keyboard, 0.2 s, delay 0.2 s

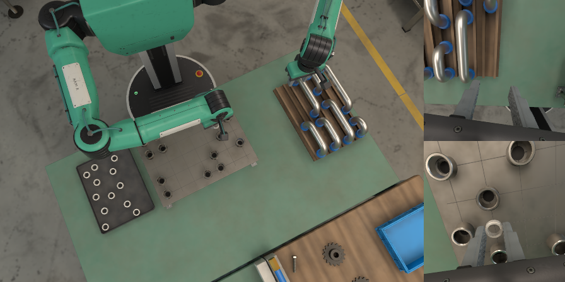R 5 1107 337, -1 100 -1, -90 -1 -44, 24. L 291 1003 464, 0 100 0, -95 0 -31, 42. Base. Camera 2081, -1 97 24, 100 1 0

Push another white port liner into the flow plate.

R> d10 f3 w9 x6
